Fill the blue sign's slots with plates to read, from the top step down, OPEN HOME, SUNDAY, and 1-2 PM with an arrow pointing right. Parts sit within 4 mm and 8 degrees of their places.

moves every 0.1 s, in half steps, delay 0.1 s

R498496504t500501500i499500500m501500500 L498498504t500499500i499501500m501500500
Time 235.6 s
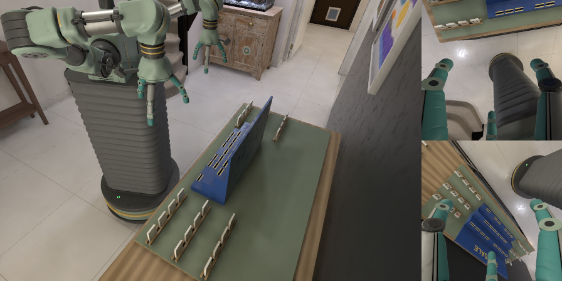C542 R467600400500600500512500599142t500418647i571541647m429541647e397551395 L503616512500600500488500401142t500582647i571459647m429459647e492567581

Rt500509500i492496500m508496500 L494502513500494500500t500491500i492505500m508505500
Rt500512500i490494500m510494500 L488508528500482500500t500488500i490506500m510506500
Rt500511500i491494500m509494500 L483514542500470500500t500489500i490505500m510506500
Rt500508499i491495499m509495499 L480518553500460500500t500492500i491505500m509505500
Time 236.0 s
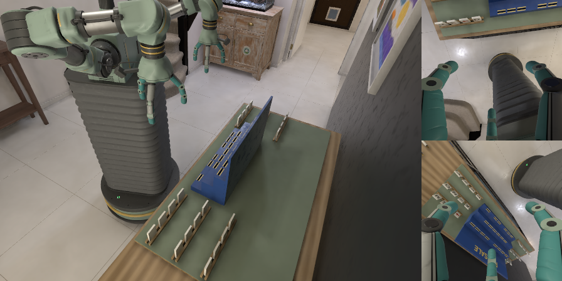C542 R467600400500600500512500599128t500428647i562536647m438536647e397551395 L502616514500600500493500400128t500572647i562464647m438464647e492568582

Rt500506500i491495500m509495500 L480520558500454500500t500494500i490505500m510506500
Rt500505500i491495500m509495500 L481520555500450500500t500495500i490506500m510506500
Rt500506500i490494500m510494500 L480518550500448500500t500495500i491506500m510505500
Rt500507500i490494500m510494500 L481518548500448500500t500493500i490506500m510506500
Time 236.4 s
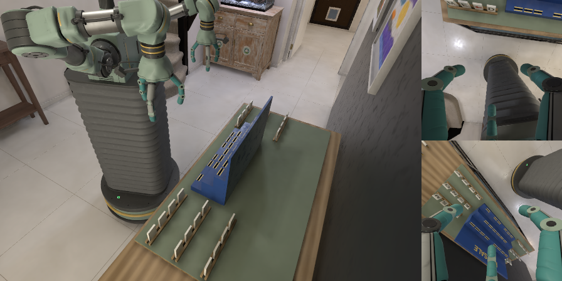C542 R467600401500600500512500599107t500436647i552530647m448530647e397551395 L499620522500600500518500402105t500564647i551470647m449471647e492571591

Rt500508500i490494500m510494500 L482516545500448500500t500492500i490506500m510506500
Rt500508500i490494500m510494500 L484516544500450500500t500492500i490506500m510506500
Rt500508500i490494500m510494500 L484514544500450500500t500492500i490506500m510506500
Rt500508500i490494500m510494500 L485514543500450500500t500491500i489506500m510506500
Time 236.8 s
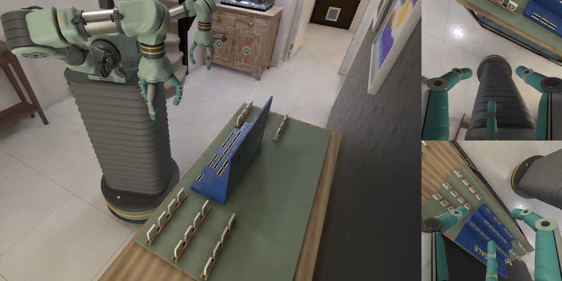C542 R467600401500600500512500599082t500445647i540523647m460523647e397551395 L497623529500600500546500411082t500555647i540477647m460477647e492575598

Rt500508500i489494500m511494500 L486514540500448500500t500491500i489506500m511506500
R497498502t500511500i489494500m511494500 L485514538500448500500t500489500i489506500m511506500
Rt500512500i489494500m511494500 L485514538500448500500t500488500i489506500m511506500
Rt500512500i489494500m511494500 L485512538500450500500t500488500i489506500m511506500e497528532
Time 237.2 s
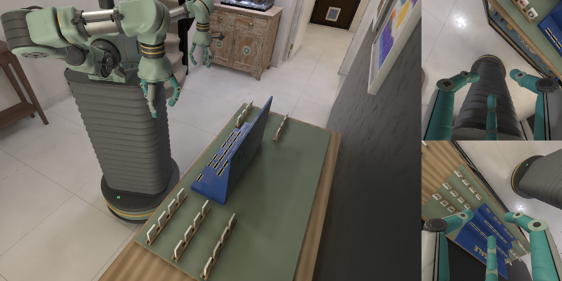C542 R467600401500600500512500599056t500457647i528516647m472516647e397551395 L495626535500600500569500428055t500543647i528484647m472484647e492578604

Rt500512500i489494500m511494500 L488512539500450500500t500487500i489506500m510506500e497530532
Rt500513500i495497500m505497500 L488512539500450500500t500487499i495503499m505503499
Rt500513500i495497500m505497500 L488512539500448500500t500487499i496503499m504503499
Rt500510500i498499499m502499499 L485514538500448500500t500498499i497502499m503502499
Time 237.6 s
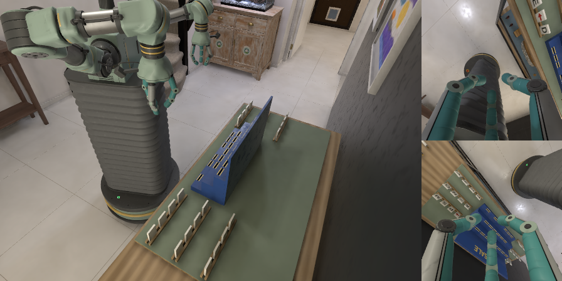C542 R467600401500600500512500599030t500472647i518511647m482511647e397551395 L493628541500600500587500450029t500527647i517490647m482490647e491583609

Rt500506497i489493495m511493495 L485512538500448500500t500494497i488507495m512507495
Rt500504500i499499500m501499500 L485512538500450500500t500497500i499500500m501500500
Rt500506498i493496497m507496497 L488512539500450500500t500497501
Rt500511495i488493493m512493493 L488512539500450500500t500499502
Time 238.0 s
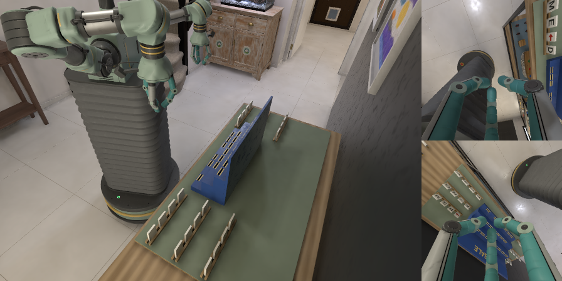C542 R467600401500600500512500599015t500481646i512507645m488507645e397551395 L491630547500600500597500477015t500521645i511493645m488493645e490587615

Rt500501500i501500500m499500500 L486514540500448500500t500499501i502499501m499499501
Rt500497502i507504503m493504503 L486514540500448500500t500492497i490506495m511506495
Rt500494504 L486514540500450500500t500499500i500501500m500501500
L484514541500450500500t500499500i502499501m497499501
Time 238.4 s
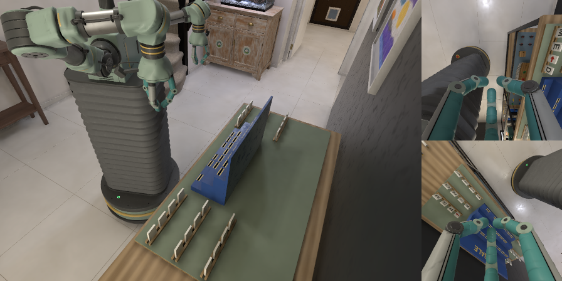C542 R467600401500600500512500599013t500484645i512507645m488507645e397551395 L489633553500600500600500506011t500517645i511494644m490494644e488590621

L485514543500450500500
L484514544500448500500
L485514546500448500500
L483516547500448500500
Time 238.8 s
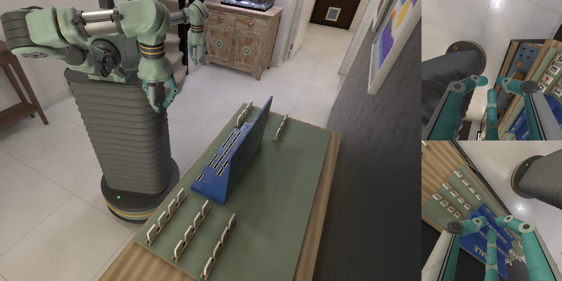C542 R467600401500600500512500599019t500482647i515509646m485509646e397551395 L487635560501600500594500534019t500518646i515492646m485491646e485594627

L482518549501450502500
L480518550500450500500
L481518555500450500500
L478520559500450500500
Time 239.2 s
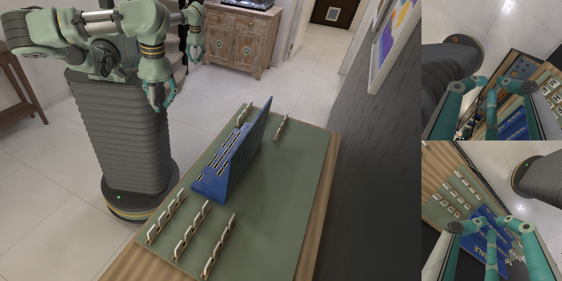C542 R467600401500600500512500599019t500482647i515509646m485509646e397551395 L484638567500600500581500559019t500518646i515491646m484491646e480598634

L478520559500454500500
L480518553500462500500
L485512538500474500500
L491506521
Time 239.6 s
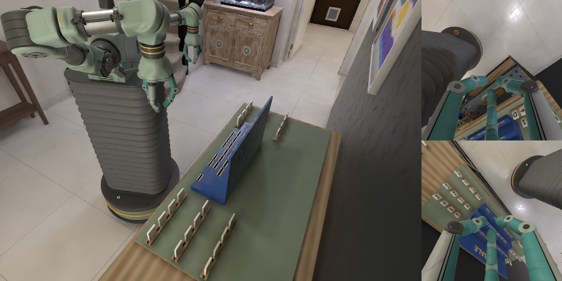C542 R467600401500600500512500599019t500482647i515509646m485509646e397551395 L481642576500600500564500577019t500518646i515491646m484491646e473602642

L494502510500494500500
hold
hold
L498498501
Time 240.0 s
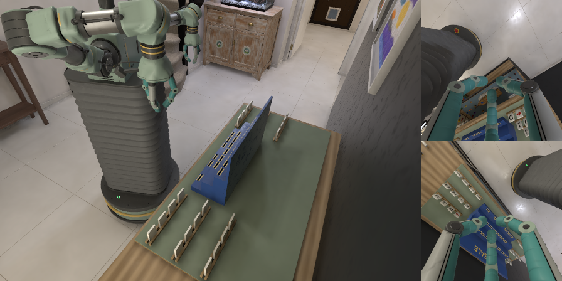C542 R467600401500600500512500599019t500482647i515509646m485509646e397551395 L481642578500600500560500580019t500518646i515491646m484491646e471603645

hold
hold
R497496502
R495494503 L497496502
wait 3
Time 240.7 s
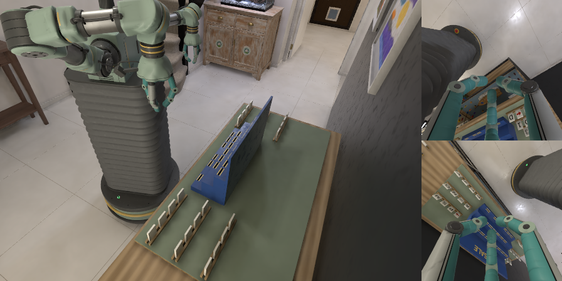C542 R467599401500600500512500599019t500482647i515509646m485509646e397551395 L481642578500600500560500580019t500518646i515491646m484491646e471603645

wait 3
R493500500500502500500
R487504494502504499500
R480508489502506499500
R473514485503508498500
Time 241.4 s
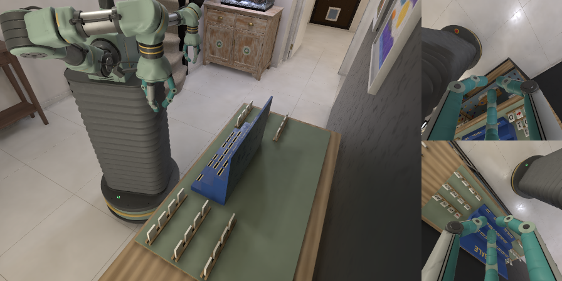C542 R466600400500600500513500599019t500482647i515509646m485509646e396552395 L481642578500600500560500580019t500518646i515491646m484491646e471603645

R467520482506510499500e473524485
R464528481506510499500e468530484
R460534482509510499500e464536481
R458542483509512499500e462546478
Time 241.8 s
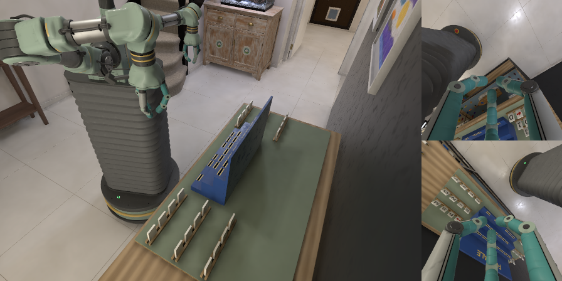C542 R461604397501600504518496598019t500482647i515509646m485509646e391556392 L481642578500600500560500580019t500518646i515491646m484491646e471603645

R458548487511512498500e463554475
R459556493513512499500e464562474
R463564500515508498500
R468570509516506500500
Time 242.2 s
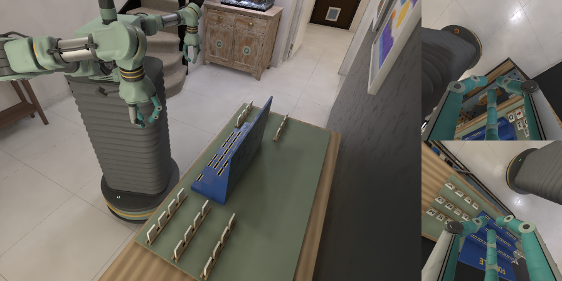C542 R455612395502599510525490596019t500482647i515509646m485509646e384564389 L481642578500600500560500580019t500518646i515491646m484491646e471603645

R475574521516504500500
R484576532517502502500e497588474
R493578543517498502500e504594475
R501576555517492502500e518598476
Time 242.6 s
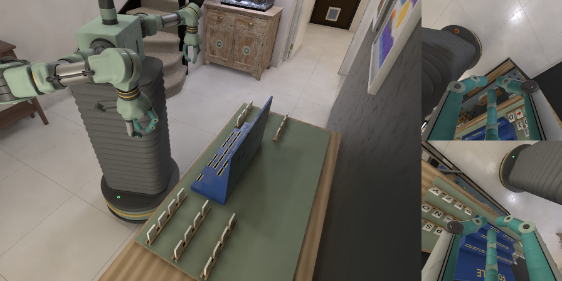C542 R451624398503598520527480594019t500482647i515509646m485509646e380577384 L481642578500600500560500580019t500518646i515491646m484491646e471603645

R510572566516488500500e532596479
R519566577513484499500e543590482
R526558586512480497500e558584485
R530550593508478498500e568580491
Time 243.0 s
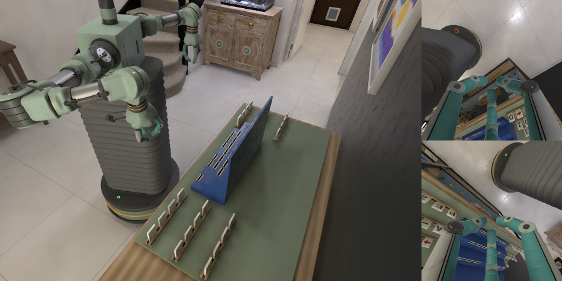C542 R453636409501596528521472594019t500482647i515509646m485509646e383592381 L481642578500600500560500580019t500518646i515491646m484491646e471603645

R532540597506474499500
R532532599502472496500e591566498
R531522598500470496500e592538503
R527514595495468496500e594512506
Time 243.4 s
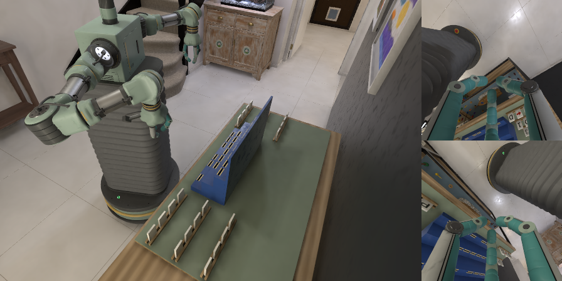C542 R458643424498595531507469595019t500482647i515509646m485509646e395605380 L481642578500600500560500580019t500518646i515491646m484491646e471603645

R524506590491468496500e596500510
R521500585488470495500e599494515
R517496578484470493500e592486516
R512494569484472493500e588480521
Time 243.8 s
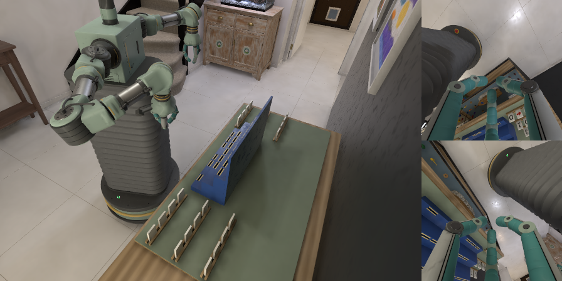C542 R463645438495596526490474596019t500482647i515509646m485509646e410606381 L481642578500600500560500580019t500518646i515491646m484491646e471603645

R509492560482474492500e581472520
R506490550482476492500e573466523 Le501500502
R503490542482478492500e565462525
R502490536483480494500e556462521
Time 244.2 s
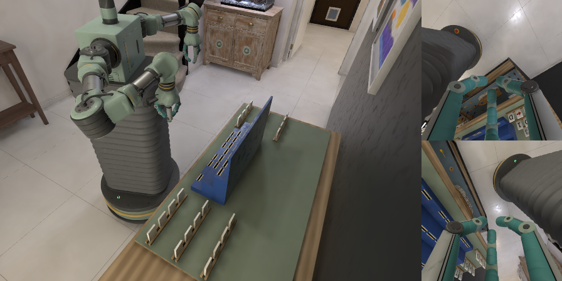C542 R465644448496599515474484595019t500482647i515509646m485509646e423602385 L481642578500600500560500580019t500518646i515491646m484491646e471603645

R500490528483482494500e550462522
R500488521485486495500e539464519
R500490516485488495500e535470517
R498492513488492495500e526474513
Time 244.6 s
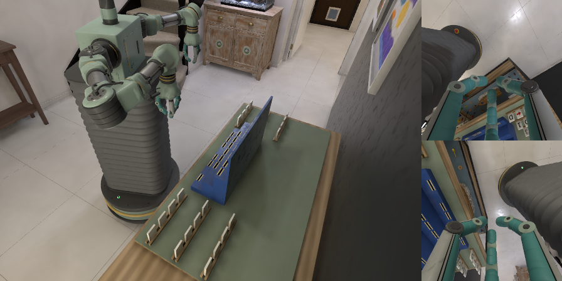C542 R465643452498600506465494593019t500482647i515509646m485509646e431596388 L481642578500600500560500580019t500518646i515491646m484491646e471603645

R498494508491492496500e521480513
hold
R498496504
hold
